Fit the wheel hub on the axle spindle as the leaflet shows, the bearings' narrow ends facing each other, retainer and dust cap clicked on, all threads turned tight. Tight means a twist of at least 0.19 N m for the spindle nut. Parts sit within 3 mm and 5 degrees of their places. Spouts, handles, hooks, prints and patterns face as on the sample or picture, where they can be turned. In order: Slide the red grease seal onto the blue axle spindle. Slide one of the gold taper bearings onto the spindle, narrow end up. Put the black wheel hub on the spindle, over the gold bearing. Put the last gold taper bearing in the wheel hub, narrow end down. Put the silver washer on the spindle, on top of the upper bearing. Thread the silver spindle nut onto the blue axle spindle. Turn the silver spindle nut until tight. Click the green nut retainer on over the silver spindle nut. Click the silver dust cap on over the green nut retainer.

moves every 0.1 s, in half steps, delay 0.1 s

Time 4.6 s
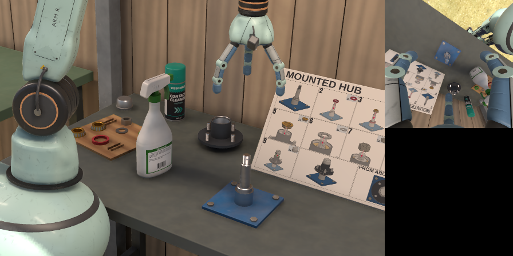C526 R531627574501600500416500555128t500428647i562536647m438536647e445551580

R426510570t500506500i490495500m510495500
R424514572t500506500i489494500m511494500
R424514572t500506500i489494500m511494500
R423510574t500507500i496497500m504497500
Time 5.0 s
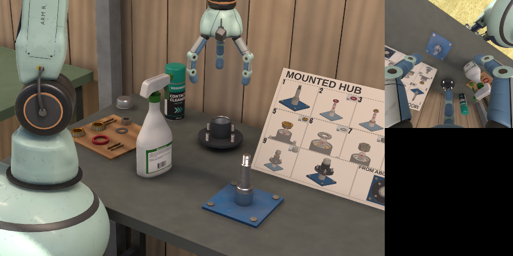C526 R513629590501600500417501555102t500437646i549529647m451529647e427548580

R424506578t500508500i496497500m504497500
R428502579t500508500i497498500m503498500
R428500579t500498500i498499500m502499500
R430498579t500506500i487493499m513493499
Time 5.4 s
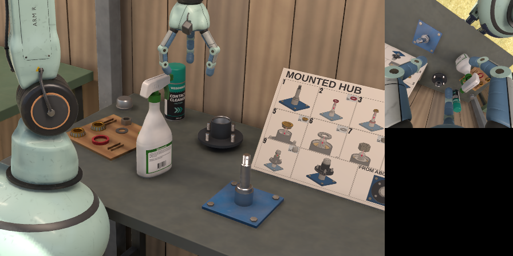C526 R497630608501600500417501555088t500446646i544525647m456525647e417548574

R430494581t500502500i499500500m501500500
R431492584t500505500
R432490582t500502500
R431492584
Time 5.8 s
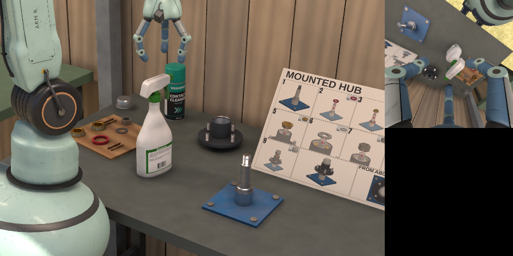C526 R481629625501600500417501555082t500449647i541524647m459524647e419548568

R429496583i501500500m499500500
R428508581
R427520576
R429536567
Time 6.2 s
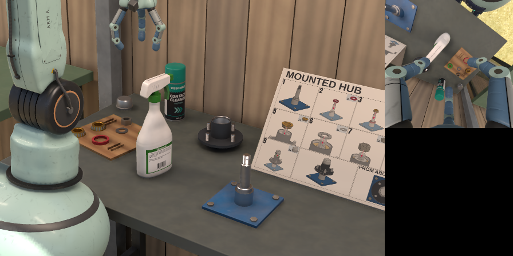C526 R467629641501600500417501555083t500450647i543525647m457525647e424548568

R431554555
R437572538
R444586521
R456596505
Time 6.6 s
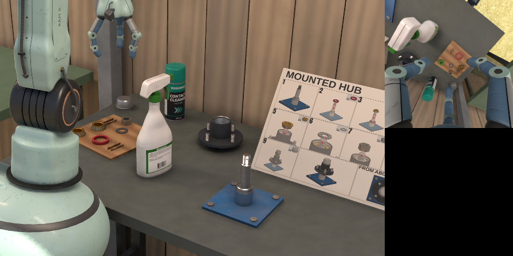C526 R452640653501600500417500555083t500450647i543525647m457525647e430548574

R462600494
R465600491
R470600489
R474596488
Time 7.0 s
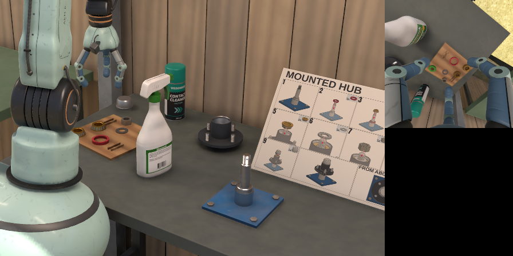C526 R442665652500600500417500555083t500450647i543525647m457525647e432550586

R476590489
R483572492
R493550496
R498522500
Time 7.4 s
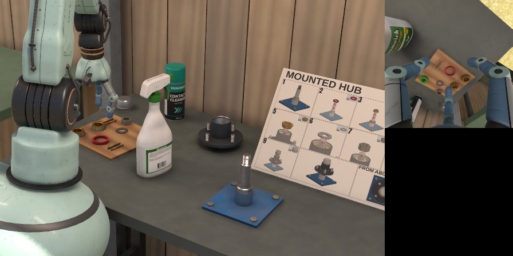C526 R438681651500600500417500555083t500450647i543525647m457525647e434552596

R500506500
R500500500
hold
R500496500498498500500i501501500m499501500
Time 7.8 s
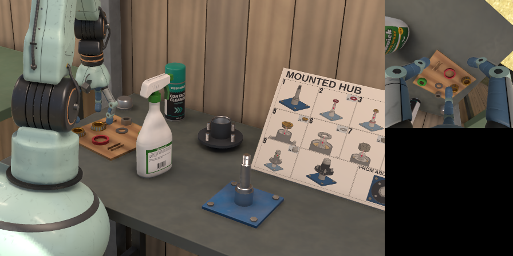C526 R438685651500600501417500555083t500450647i543525647m457525647e434553598

R500480500498496500500
R501468504500492500500
R501484516500490500500
R501508533500488500500
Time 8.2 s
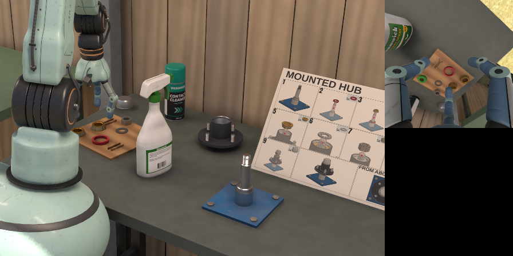C526 R438680652500600500414500551084t500450647i543525647m457525647e433552596

R501538551500484500500
R501560562500480500500
R500570566500478500500
R500572566502478500500
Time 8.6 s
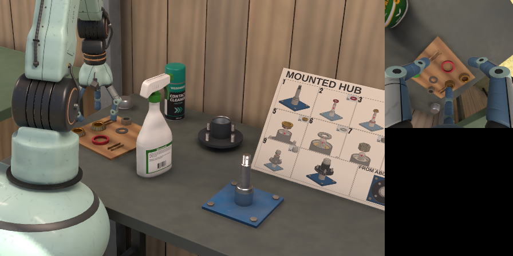C526 R438690663500600499408500540084t500450647i543525647m457525647e435557608

R502572558502480500500
R501572545502482500500
R501560525502486500500
R501542506502490500500
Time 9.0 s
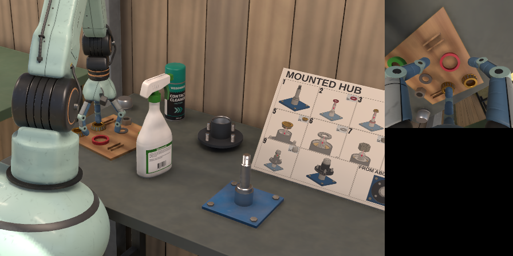C526 R438707675500600499403500525084t500450647i543525647m456525647e437570630

R500520500
R500508498
hold
hold
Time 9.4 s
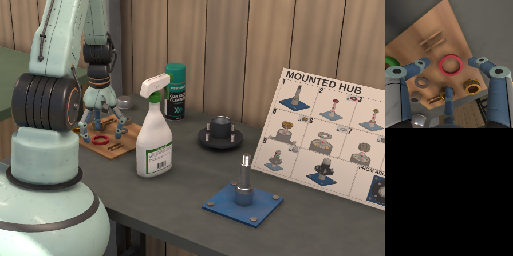C526 R439710675500600500403500523084t500450647i543525647m456525647e437572631

R499504494t500506500i495497500m505497500
R499510487t500503500i496498500m504498500
R499514487t500514498i482490497m518490497
R500512492t500505500i496497500m504497500
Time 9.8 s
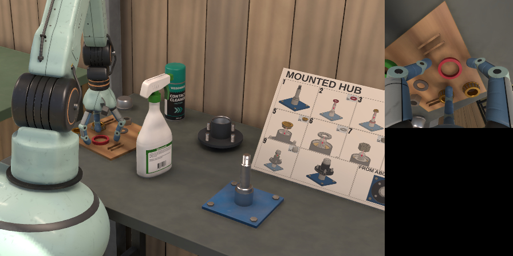C526 R438711673500600500403500523076t500454647i540523646m460523646e437572632

R501508496t500505500i496498500m504498500
Rt500508499i490494498m510494498
Rt500507499i491495499m509495499
Ri493496499m507496499
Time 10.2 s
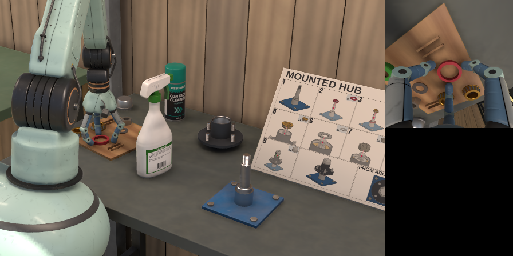C526 R439712672500600500403500523052t500464646i528517645m472517645e437572632

R498502500t500495501i508504502m492504502
Rt500499501i501500501m499500501
R498500500t500505500i494496499m506496499
R500500500t500510498i487493497m513493497
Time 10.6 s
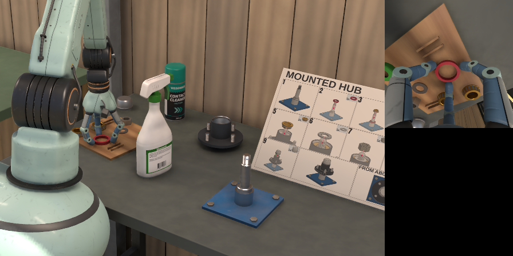C526 R438712672500600500403500523051t500464646i528516646m472516646e437572632

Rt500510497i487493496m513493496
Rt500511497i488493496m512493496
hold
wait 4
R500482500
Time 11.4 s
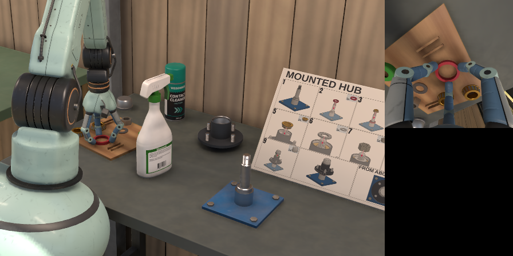C526 R438712672500600500403500523044t500467646i525514645m475515645e437572632

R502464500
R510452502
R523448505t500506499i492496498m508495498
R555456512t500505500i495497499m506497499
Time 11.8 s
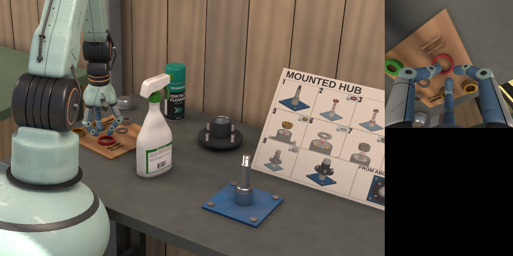C526 R439705672500600500403500523023t500476643i515508642m485509642e437568627

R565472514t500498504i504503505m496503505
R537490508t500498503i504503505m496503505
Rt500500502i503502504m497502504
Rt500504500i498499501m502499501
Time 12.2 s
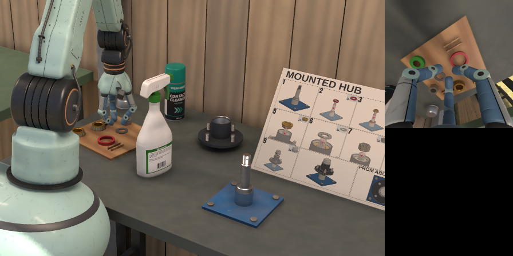C526 R450699674499600500403499523023t500477646i515509645m485509645e441566623

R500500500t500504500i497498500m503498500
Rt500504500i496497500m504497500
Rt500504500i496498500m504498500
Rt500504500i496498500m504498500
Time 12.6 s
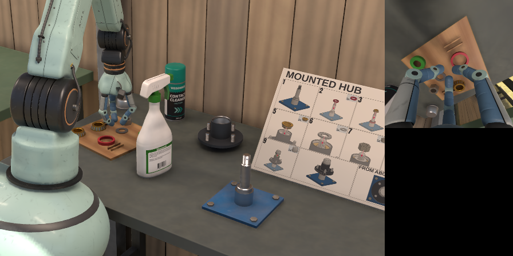C526 R450699674500600500403500523017t500481646i513508646m487508646e441566623

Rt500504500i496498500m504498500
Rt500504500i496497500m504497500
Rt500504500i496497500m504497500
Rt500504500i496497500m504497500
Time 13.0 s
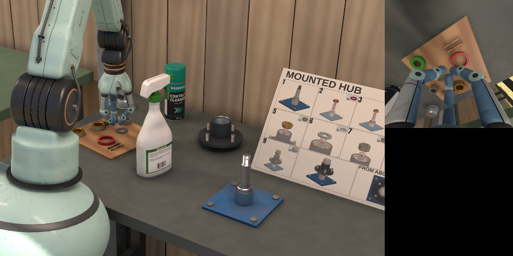C526 R450699674500600500403500523006t500486646i509505647m492505647e441566623

Rt500504501i496498500m504498500
R500498500t500497501i505503500m495503500
R500482500500494500500t500484500i516510499m484510499
R498466500500488500500t500476499i526516499m474516499
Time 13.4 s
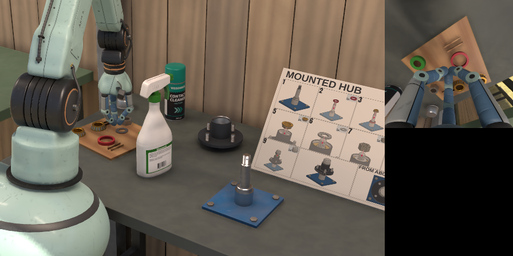C526 R450699674500600500403500523002t500489647i507503648m493503648e441566623

R487476495500484500500t500467500i532519500m468519500
R475500491500482500500t500475500
R470532489500478500500
R468554489500474500500
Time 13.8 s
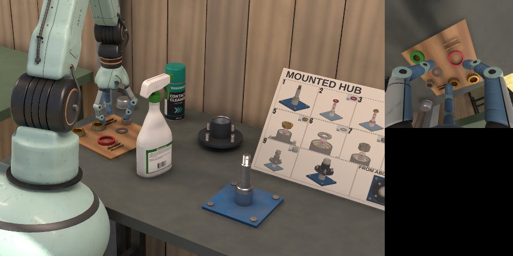C526 R447695673500600500401500512071t500456647i537522647m463522647e439564620

R477556491500478500500
R491544496500486500500
R498524498500494500500
R500508500
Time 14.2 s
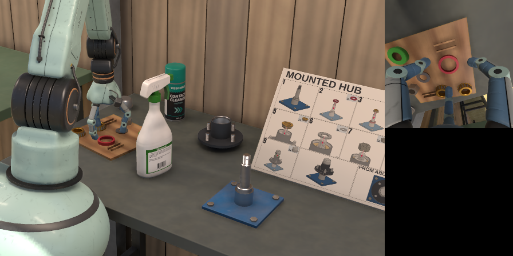C526 R442706672500600500400500496082t500451647i543525647m457525647e438569627

hold
hold
R504510501t500505500i496498500m504498500
R504520501t500503500
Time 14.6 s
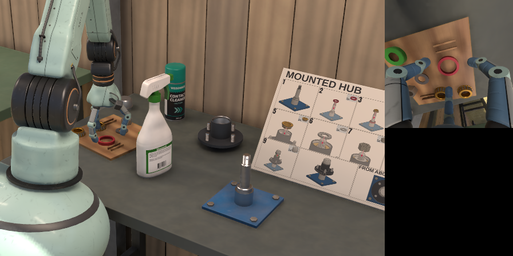C526 R442707672500600500400500495082t500451647i543525647m457525647e438569628

R504524501t500514498i482490497m518490497
R502520500t500505500i496497500m504497500
R500514500t500505500i497498500m503498500
R500508500
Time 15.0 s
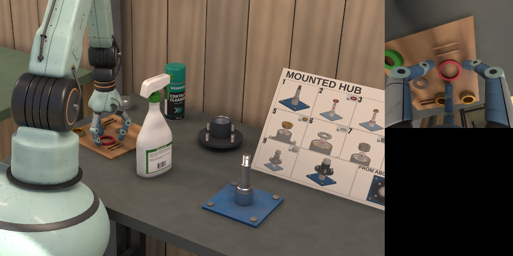C526 R443712672500600500400500496060t500461646i532519646m468519646e439572632

hold
R500506500
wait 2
R500504498t500505500i496498501m503498501
R500502498
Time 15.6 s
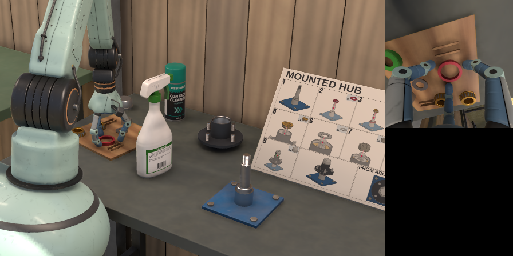C526 R443712672500600500400500496061t500461647i534519646m467519646e440573632

Rt500505500m504498500
R500504500t500505500i495497500m505498500
Rt500505500i495497500m505498500
Rt500505500m504498500
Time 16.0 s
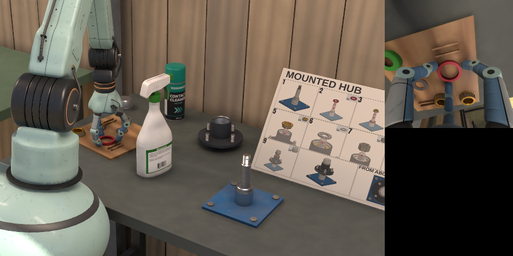C526 R443712672500600500400500496051t500468647i531518647m471517647e439572632

Rt500505500i495497500m504497500
Rt500501500i499500500m505497500
Rt500502499i495498499m504498499
Rt500505498i491495497m508496497
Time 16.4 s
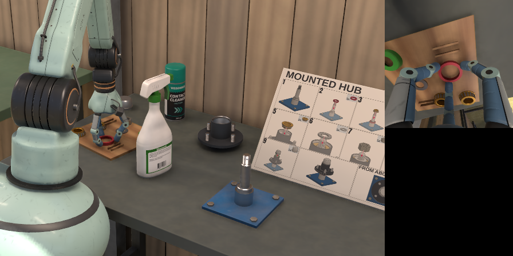C526 R443712672500600500400500496047t500472647i530517647m472516647e439572632

Rm507496497
hold
hold
R500498500
R500492500
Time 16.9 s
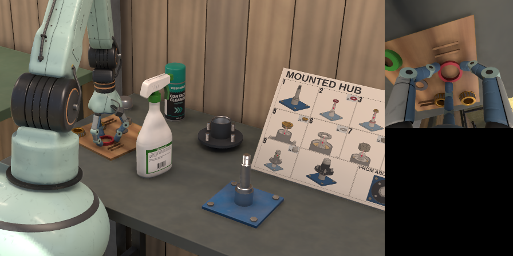C526 R443712672500600500400500496045t500472646i528516646m473516646e439572632

R500486500
R500482500
R500478500
R500478500
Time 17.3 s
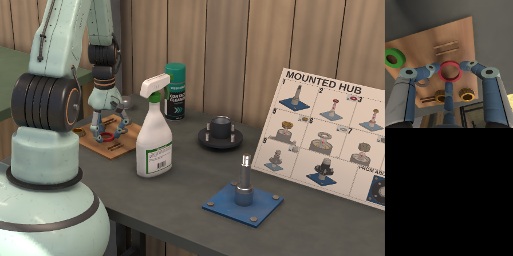C526 R443708672500600500400500496045t500472646i528516646m473515646e439570629

R500486500
hold
hold
R500482500
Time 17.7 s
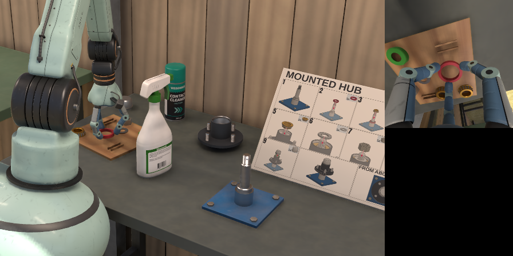C526 R443706672500600500400500496045t500472646i528516646m473515646e439569628

R504464501
R524458503500502500500
R549460508500506500500
R578468517500508500500
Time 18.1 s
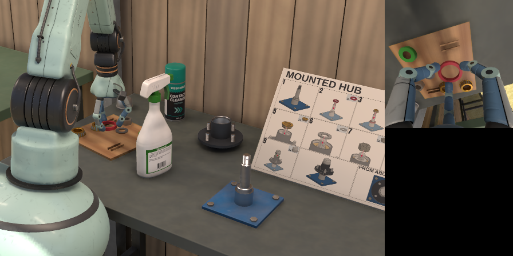C526 R446699672500600500400500497045t500472646i528516646m473515646e439566623

R598478521498506500500
R606484520498506500500
R607488516500508500500
R605488504500508498500
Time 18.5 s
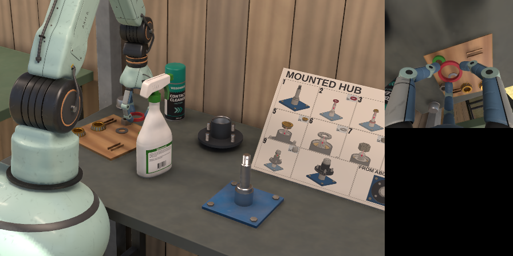C526 R471693677499600500400499503045t500472646i528516646m473515646e449567622

R604486489500506498500
R602482471500506498500
R595480455500508498500
R586480441500508500500
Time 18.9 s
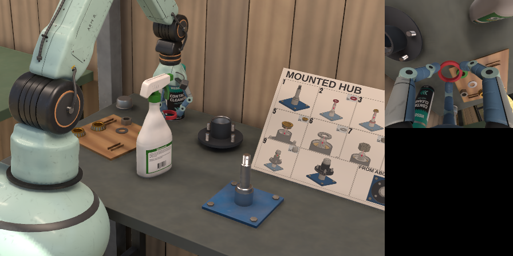C526 R493690671500600500400500508045t500472646i528516646m473515646e457568618

R580480429500508500500
R570480421500506498500
R563480415498506498500
R558482410498508500500
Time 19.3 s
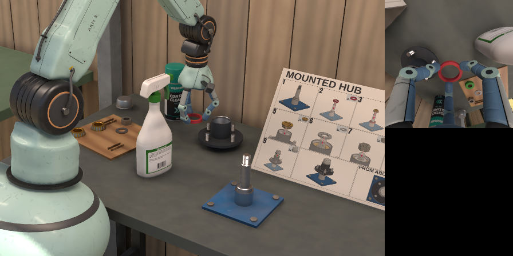C526 R508686656500600501401500513045t500472646i528516646m473515646e461566612

R554482409498508500500
R552480407498506500500
R550478408500506500500
R550476408500508500500
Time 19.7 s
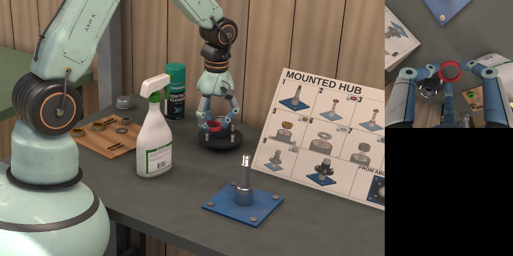C526 R521681633500600501402499519045t500472646i528516646m473515646e464562600

R548474406498508500500
R547472406498506500500
R542470407498506500500
R536466407498508498500
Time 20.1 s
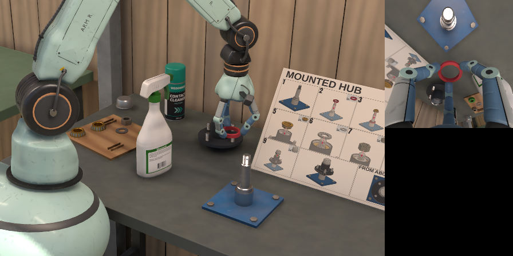C526 R531675611499600501403499524045t500472646i528516646m473515646e465560592

R532464409498508500500
R525474419498506500500
R520492437498504500500
R511514466
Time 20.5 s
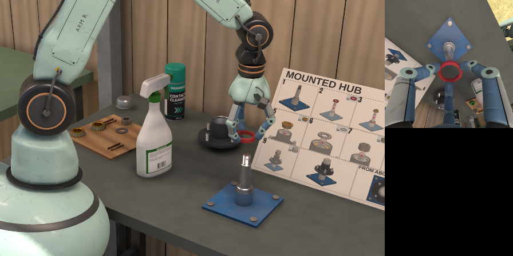C526 R537669595500600501404500528045t500472646i528516646m473515646e465559586

R504530489498502500500
R500524500
hold
hold
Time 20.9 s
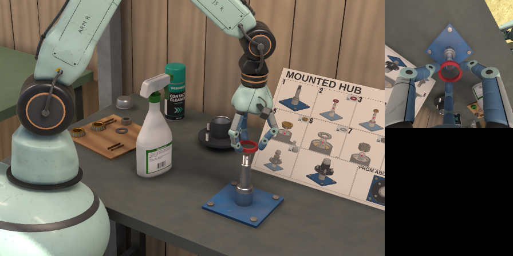C526 R538674592500600500404500530045t500472646i528516646m473515646e468560586

hold
R502512502
R501526504t500505498i493495498m507498498
R500532502
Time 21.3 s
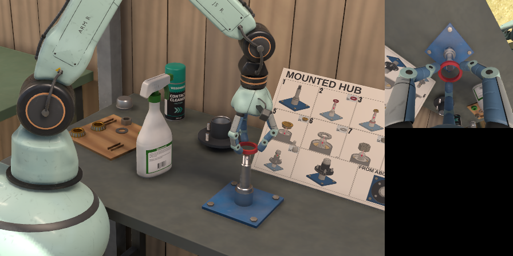C526 R538675592500600500404500530045t500472646i528516646m473515646e468560586

R500538500
R500546500
R500556500
R500560500
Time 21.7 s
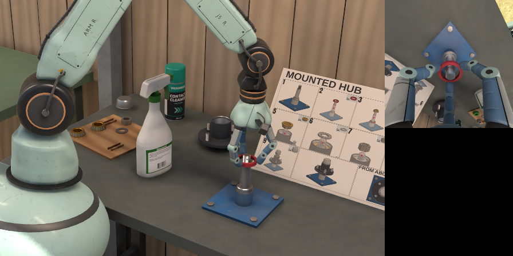C526 R538687593500600500404500530045t500472646i529516646m474516646e475564587

R498558500
R500548500i492497498m506496498
R500536500
R500520500
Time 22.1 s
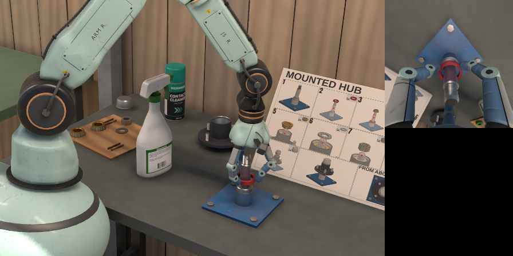C526 R538697593500600500404500530045t500472646i529516647m473516646e480568588

hold
hold
hold
R498502500
R498506500
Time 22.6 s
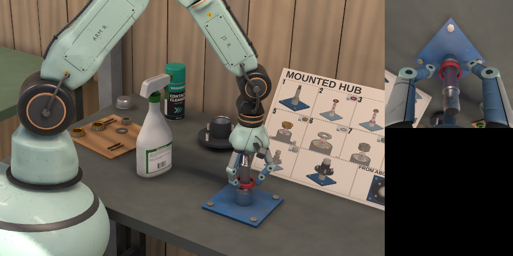C526 R538698593500600500404500530045t500472646i529516647m473516646e482570588

R500510500
R500512500
R500512500
R500512500
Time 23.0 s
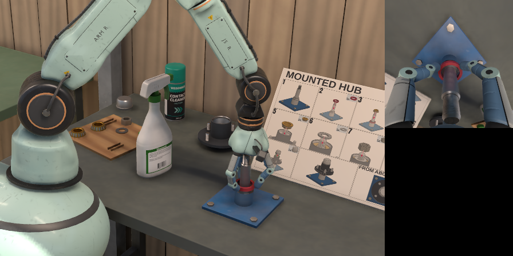C526 R538701593500600500404500530045t500472646i529516646m473516646e483571589

R500514500
R500514500
R498512500
hold
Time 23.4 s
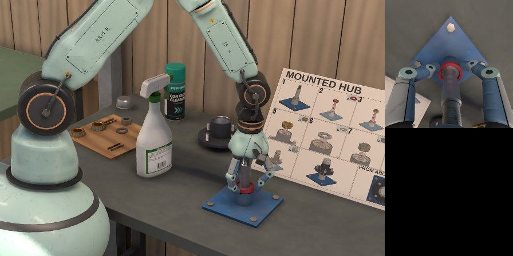C526 R538703593500600500405500530045t500472646i528516646m473515646e484572589

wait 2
R500502500t500502499i496498499m503499499
R500498500t500501500i500500501m501500500
R500490500t500498500i502501500m498501500
R498480500
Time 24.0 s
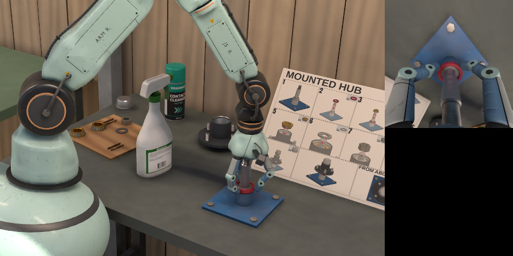C526 R538702593500600500404500530047t500471646i529517647m472516646e484572589

R498476500
R498478500t500498500i499500500m501500500
Rt500497500m500500501
R498496500
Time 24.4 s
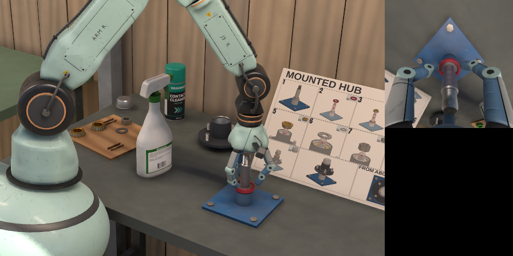C526 R537698593500600500404500530049t500469646i530517647m471516646e481569588

Rt500498501
R500500500
Rt500505501i495497500m505497500
Rt500505500i491495500
R498502500t500506500i496497500m505497500
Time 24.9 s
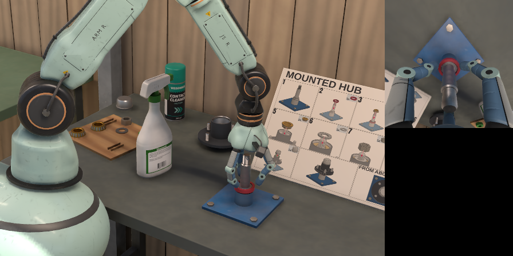C526 R537698592500600500404500530043t500470647i525515647m474515647e481569588

Rt500506500i495497500m505497500
Rt500505499i496497498m506497498
Rt500512495i485492493m515491493
Rt500504498i495497498m506497498
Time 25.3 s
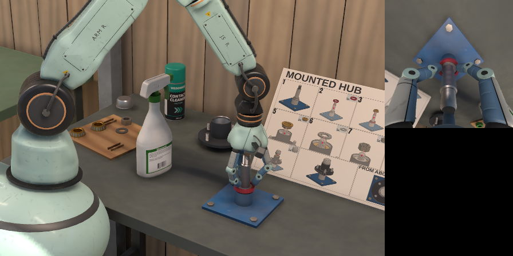C526 R537698592500600500404500530031t500476646i520511646m480512646e481569588

Rt500507498i491495497m509495497
Rt500495503i506504504m496503503
Rt500494503m495503503
R500504498i507505503m494503502
R500506500t500498500i502501500m497501500
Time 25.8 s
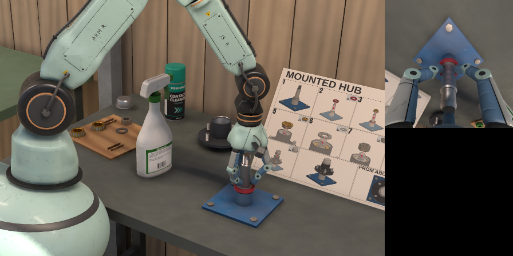C526 R537698592500600500404500530031t500476647i520512647m480512647e481569588

R498510500t500501499m500500499
R500514500
R500518500t500501500
R500522500
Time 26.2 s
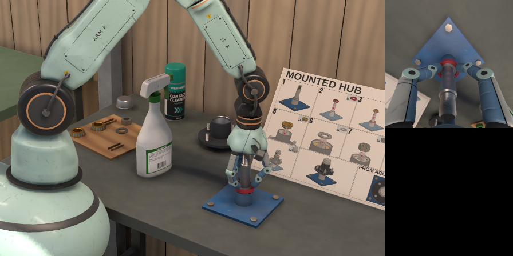C526 R537700592500600500405500530032t500476646i521512646m479512646e483570589

R500522500t500502499i497499499m503499499
R500526500t500506498i494497499m506497499
Rt500509497i490494497m509494497
Rt500513495i486492494m514491494
